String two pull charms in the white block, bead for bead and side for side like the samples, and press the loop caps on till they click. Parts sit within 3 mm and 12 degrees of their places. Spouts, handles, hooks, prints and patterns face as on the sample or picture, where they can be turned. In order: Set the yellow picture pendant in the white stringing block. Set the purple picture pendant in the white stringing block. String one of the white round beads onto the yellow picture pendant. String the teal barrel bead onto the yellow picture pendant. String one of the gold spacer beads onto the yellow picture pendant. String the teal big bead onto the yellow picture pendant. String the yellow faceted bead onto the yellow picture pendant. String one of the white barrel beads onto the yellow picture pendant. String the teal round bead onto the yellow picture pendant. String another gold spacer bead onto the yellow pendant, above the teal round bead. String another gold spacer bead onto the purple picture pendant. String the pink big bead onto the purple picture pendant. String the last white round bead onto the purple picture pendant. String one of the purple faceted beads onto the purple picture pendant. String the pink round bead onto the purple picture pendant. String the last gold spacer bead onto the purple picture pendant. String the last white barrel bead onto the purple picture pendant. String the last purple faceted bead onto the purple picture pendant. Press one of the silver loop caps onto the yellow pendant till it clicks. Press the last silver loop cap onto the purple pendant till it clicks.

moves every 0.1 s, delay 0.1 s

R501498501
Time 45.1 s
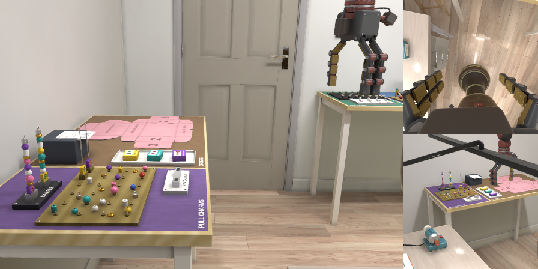C516 R588531456499600500477500597132e662392481

B501500500
B504500500
B509499500
B514499500
B519498500
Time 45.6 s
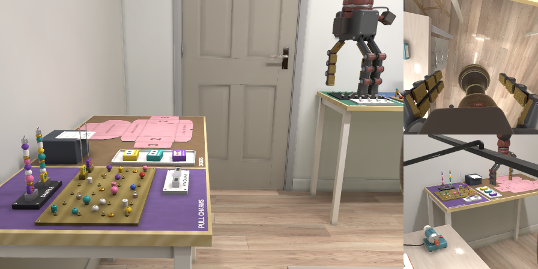C516 R585531456499600500477500597132e659392481

B523498500
B526498500
B530498500
B533497500
B537497500
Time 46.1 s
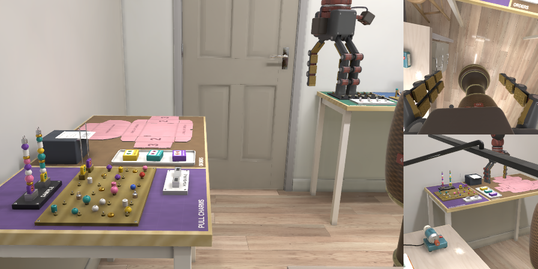C516 R571531454499600500477500597132e645392479

B539497500
B541497500
R501499501 B543497500
B545496500
B545496500
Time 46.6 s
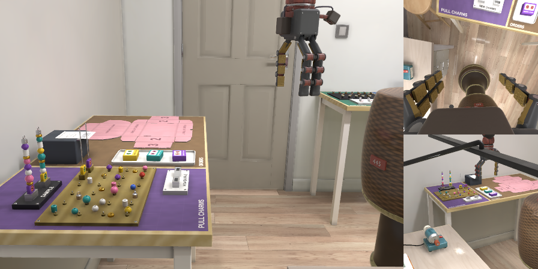C516 R549531450499600500477500597132e623392475

B545496500
B545497500
B545497500
B544497500
B542496500
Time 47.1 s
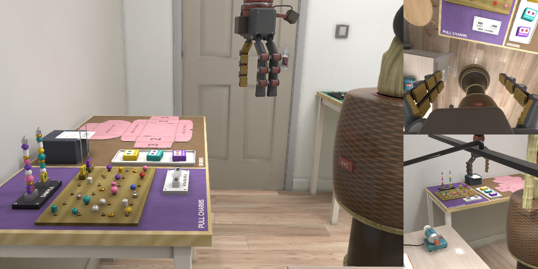C516 R525531447500600500477500597132e600392472

B539497500
B537497500
B534497500
B531497500
B527498500
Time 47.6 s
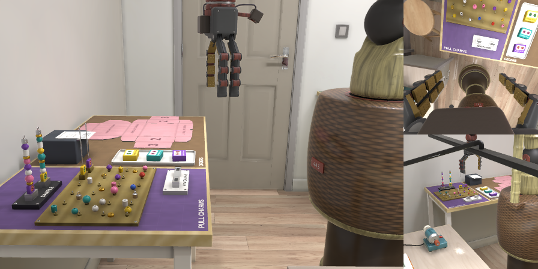C516 R506531444500600500477500597132e581391469

B523498500
B519499500
B515499500
B510499500
B505499500
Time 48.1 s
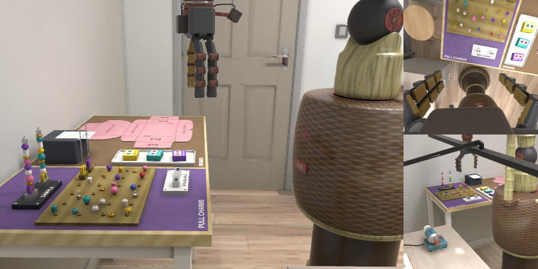C516 R497532443500600500477500597132e572391468

hold
hold
hold
hold
hold
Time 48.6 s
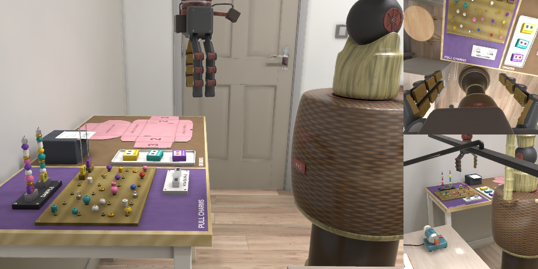C516 R497531443499600500477500597132e571391468

R495499503500497500460
R489500505500493500460
R479501507500488500460
R471502509500485500500
R467503510500483500500
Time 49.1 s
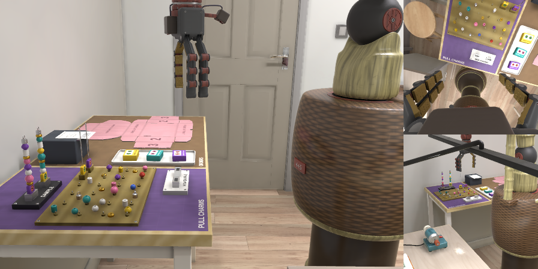C516 R490532444500600500465500594132e567393467

R467503511500482500460
R467502510500481501460
R467502510500482501460
R467502510500482501460
R467502510500482501460
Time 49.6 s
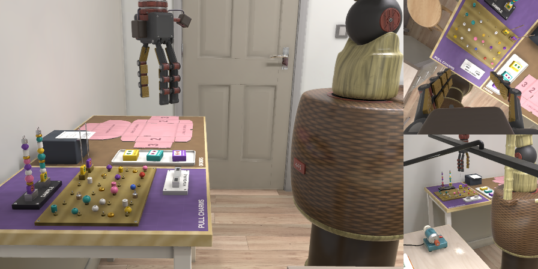C516 R470535449500600500434500575088e551401468

R467502511500482501460
R466503511500482501460
R466503510500482501460
R467503510500482500462
R467502510499481500500
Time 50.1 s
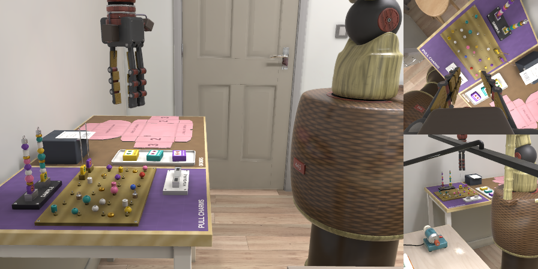C516 R453537454500600500414500552047e541407469

R467502510499481501500
R467502510500482501500
R467502510500482501500
R467503509500482501500
R467505510500482501500
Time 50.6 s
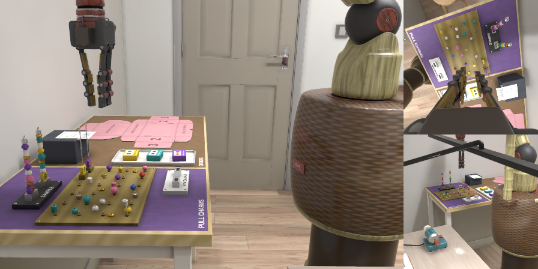C516 R434539459501600500401501516023e526420471

R468507509500484501500
R472511508500488501500
R481513506500493501500
R490512504
R497507501
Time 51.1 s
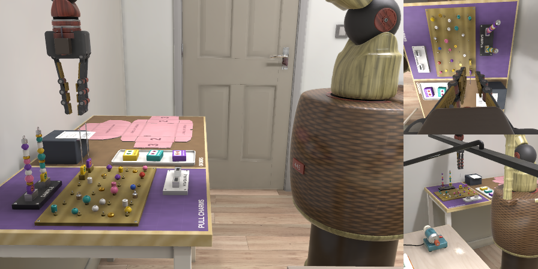C516 R420545462501600500400501498023e516432472

R500503500
hold
hold
hold
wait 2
R503497501
